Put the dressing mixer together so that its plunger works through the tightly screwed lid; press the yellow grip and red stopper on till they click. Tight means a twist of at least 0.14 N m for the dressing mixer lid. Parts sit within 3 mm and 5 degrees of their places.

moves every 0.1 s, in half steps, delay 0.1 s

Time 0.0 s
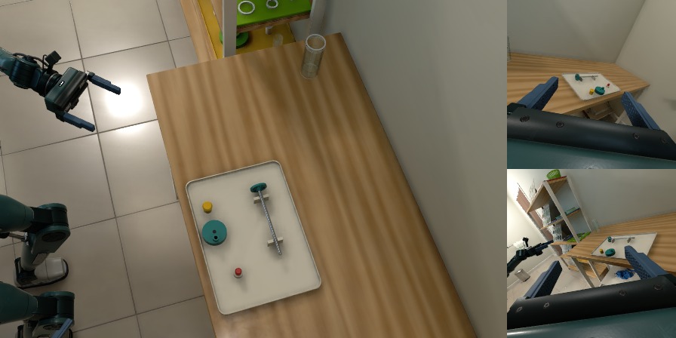C564 R439790296549507587585519450110e366838277 L429798428592506461461490408110e317811490

hold
R500496500 L500496500
R500482500e500482500 L500482500e500482500
R500464500e500464500 L500466500e500464500
R500452500e501454497 L500452500e501454502
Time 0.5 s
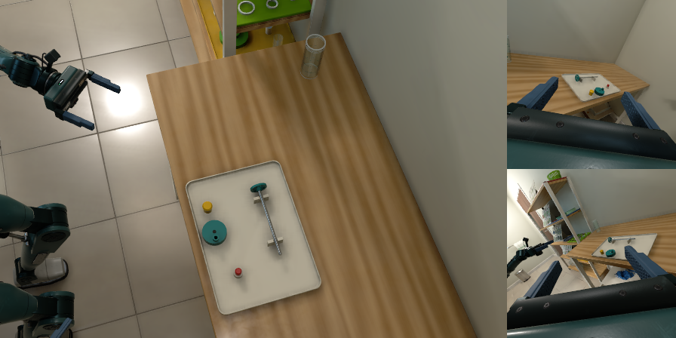C564 R439787296549507587585519450110e366837277 L429795428592506461461490408110e317809490

R500450500e503454497 L500450500e503454503
R500450500e503454497 L500448500e503452503
R500456500e500458500 L500456500e500456500
R500460500e498460501 L500460500e499460498
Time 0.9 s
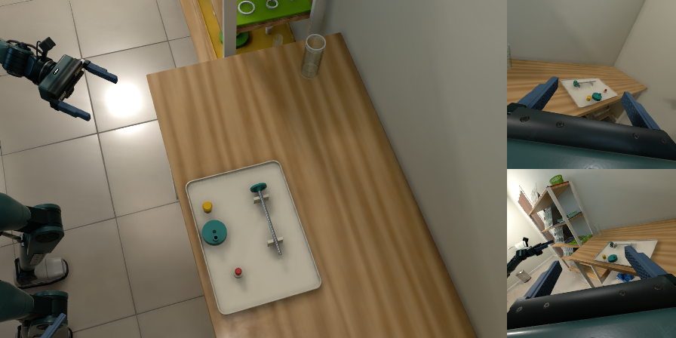C564 R439776296549507587585519450110e367827276 L429784428592506461461490408110e318799491

R500464500e497460503 L500464500e497462499
R500474500e494466507 L500474500e496468495
hold
hold
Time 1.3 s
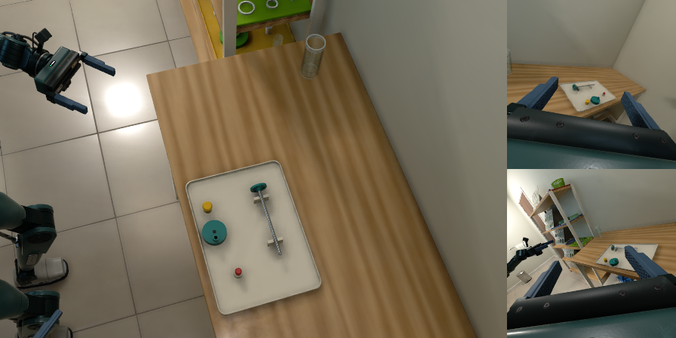C564 R439770296549507587585519450110e366819277 L429778428592506460461490408110e317791490

hold
hold
hold
B501501500
B505504498
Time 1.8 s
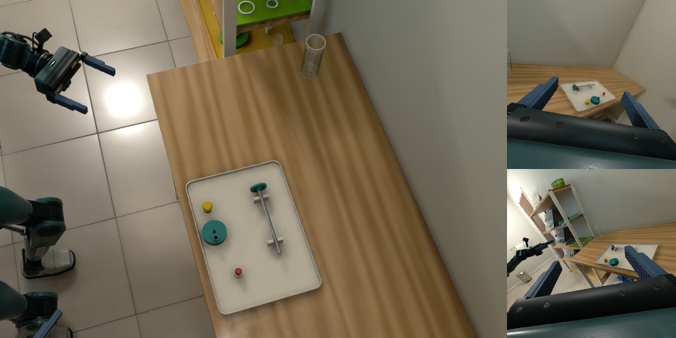C564 R439770296549507587585519450110e366818277 L429778428592506461461490408110e317791490

B512509495
B520515492
B527520489
B533525487
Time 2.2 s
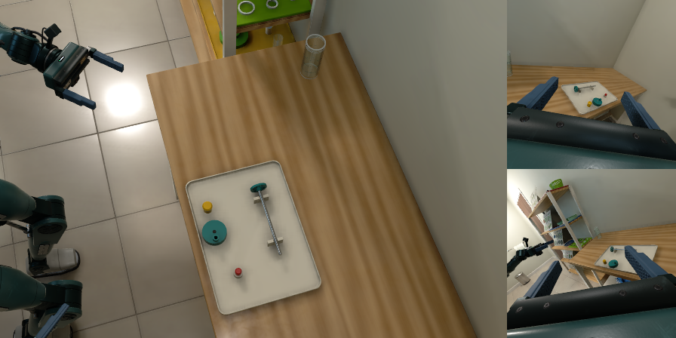C564 R443770299551507586584519449110e369818281 L435778432591506459460490409110e323791495

B539529484
B543532483
B547534481
B548535481
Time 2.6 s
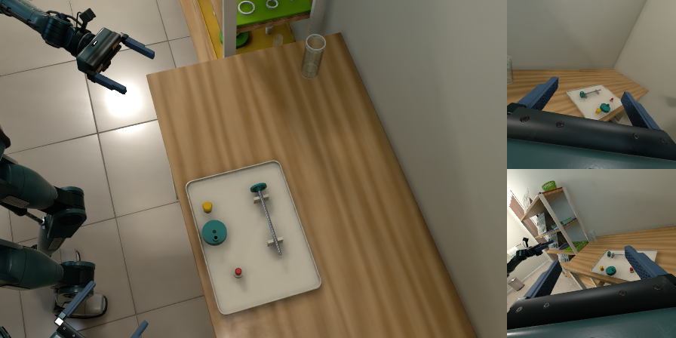C564 R454770310555507583581519445110e378818294 L453778443589506455455490411110e342791509

B548535480
B548535481
B546534481
B543532483
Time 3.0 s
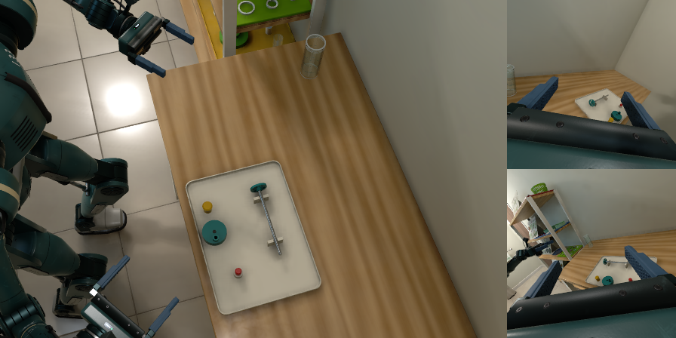C564 R468770321560507580578519440110e392818310 L475778454586506450450490414110e368791527

B538528484
B532524487
B526520489
B519515492
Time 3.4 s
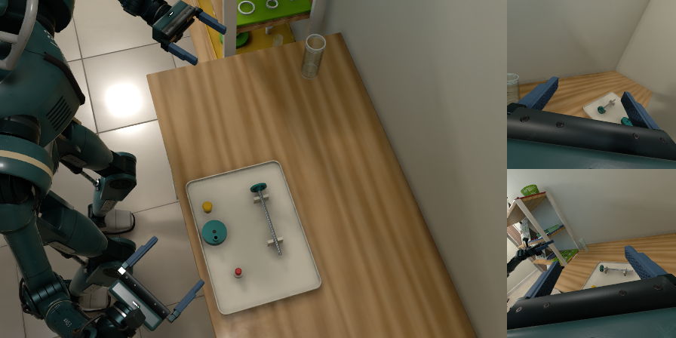C564 R479770330563507577575519437110e403818322 L492778462584506446447490416110e389791540

B512509495
hold
hold
hold
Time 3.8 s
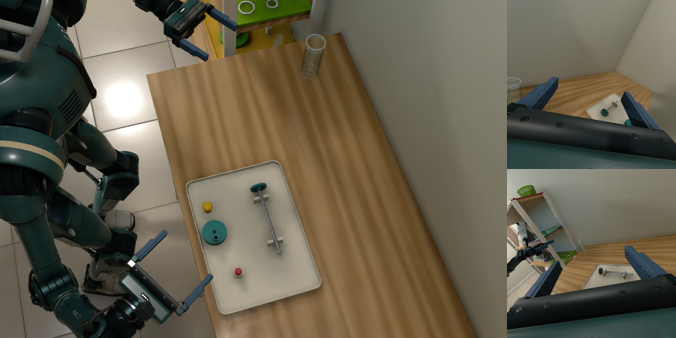C564 R482770332564507576574519436110e407818326 L496778464583506445445490417110e397791545

hold
hold
hold
R500500500500500500460 L501502502
R505506502502504504460 L511510506500496500500
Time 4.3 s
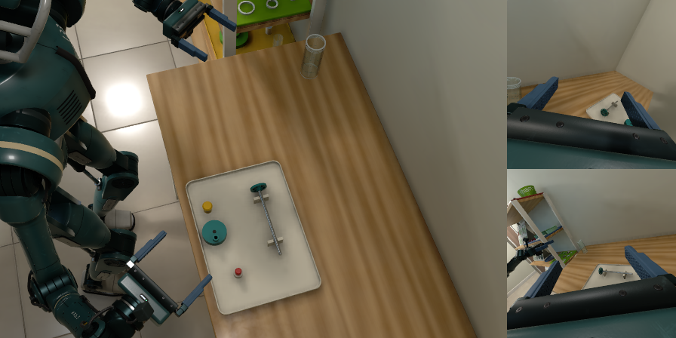C564 R482770332564507576574519436110e407818326 L496778464583506445446490417110e397791544

R511512504504506509460 L524520515502490499500
R519522507507510516460 L541532528504484498500
R525528511508516523460 L554544537504480500500
R528534514510518528460 L565554543504476500500
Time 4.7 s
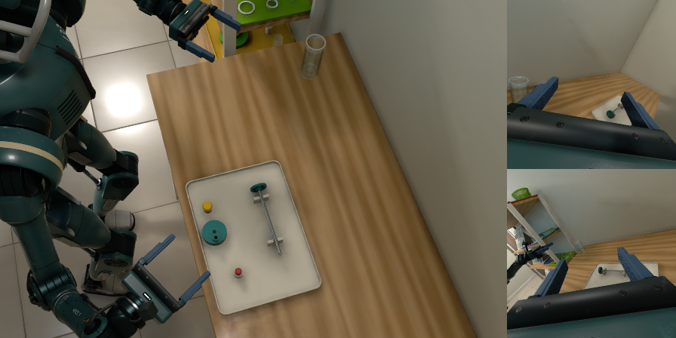C564 R484772332567509574570525433082e406819327 L501782467587506451451491413110e397795541

R530536513512520527460 L570560548504474500500
R530536513512520527468 L570562548504472500500e514562439
R530536513511520530500 L570560548504472500500e517560435
R527536512511520530500 L570558548504474500500e522552437
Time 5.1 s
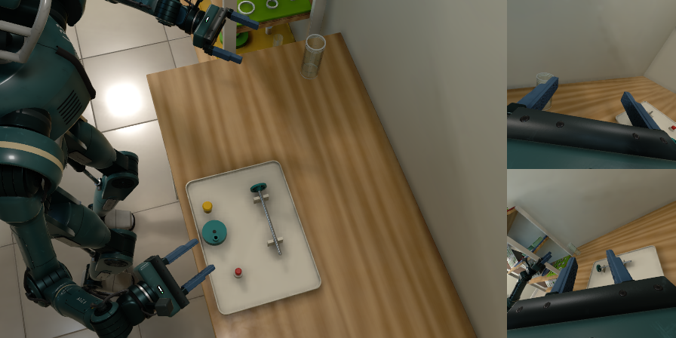C564 R490780335574518565553544427046e403821330 L515794477594508468468494405110e400807531

R527536512510520528500 L570560548504476500500e527544438
R528538514512520527500 L570560549504476500500
R530538513512520527500 L568558548504476498500
R530538513510520528500 L563554546504478498500
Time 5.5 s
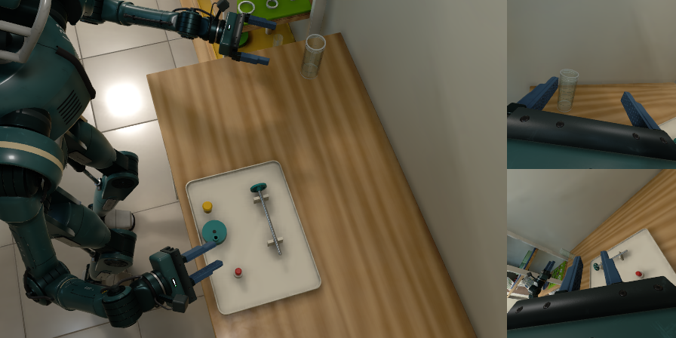C564 R497788338578529556531559426032e402821331 L530807487598509485486497401110e406817518

R528538514510520528500 L556550543504480500500
R528538514510520528500 L543536531504486500500
R528538514511520530500 L526524519502490499500
R528540514511518530500 L514510511
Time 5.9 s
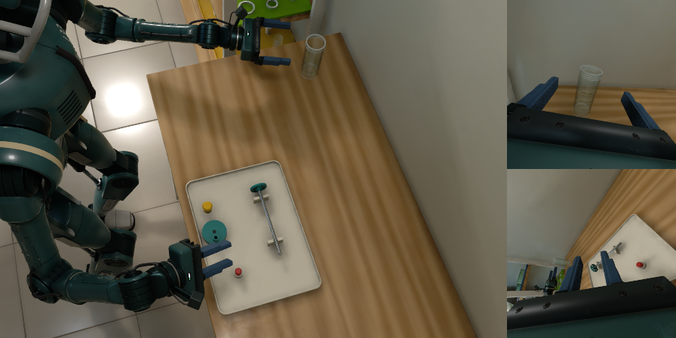C564 R503796341578541547507569428032e405821332 L542818495600509499499500400110e413821507

R529540516512518527500e531504515
R528540518512520527500e533504520
R528540518510520528500
R529542516510520528500
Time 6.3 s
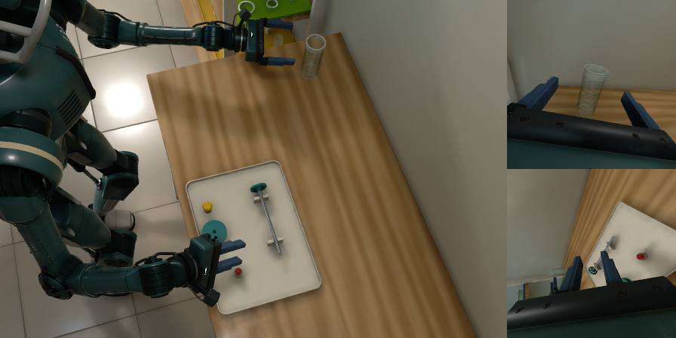C564 R509805344574554541481574436032e411822334 L544819496600508501501500400110e414822505

R530544517511520530500
R528542518511520530500
R530542517512518527500
R531542519512518527500
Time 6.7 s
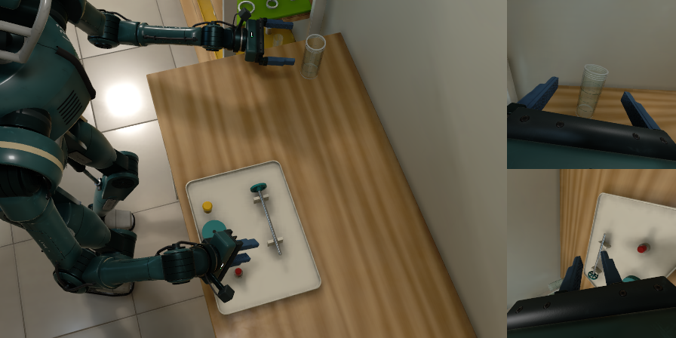C564 R515814348567566535457572446032e419821337 L544819496600508501501500400110e414822505

R531542519510520528500
R530544522510520528500
R529542520510520528500
R526540519510518528500
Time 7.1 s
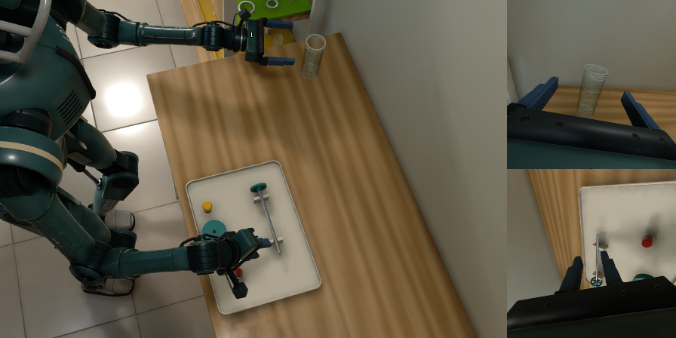C564 R522823352557576532436565460032e427820342 L544819496600509501501500400110e414822505

R525536517509516525500e533484500
R519528513508512518500e523484488
R512518508505510511500e514488487
R506508504502504505500
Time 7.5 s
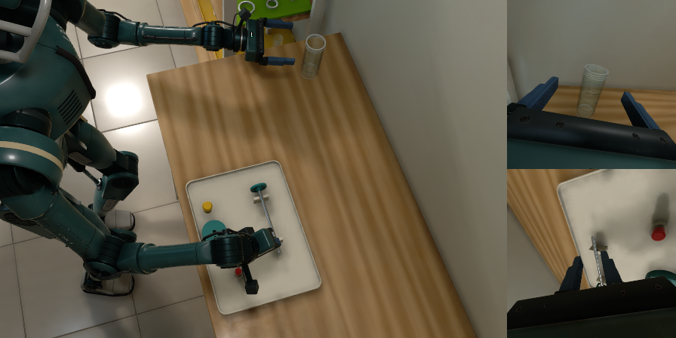C564 R527831356546583532421555473032e434817343 L544819496600509501501500400110e414822505

hold
hold
hold
R506516499500500500488 L511508500500500500470
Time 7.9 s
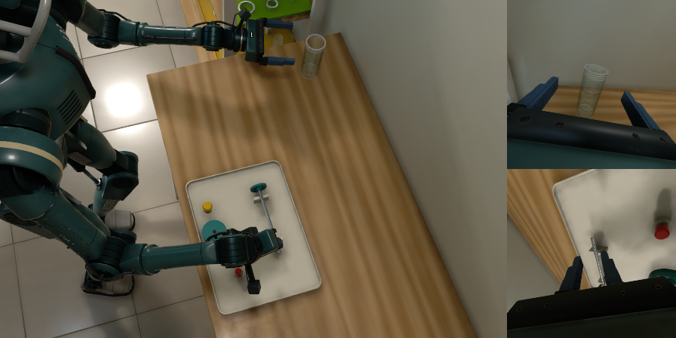C564 R528832356545584532419553475032e435816342 L544819496600509501501500400110e414822505

R513532501 L525518497
R517542503 L541526495
R515538504 L551532492
R513532505 L552528494
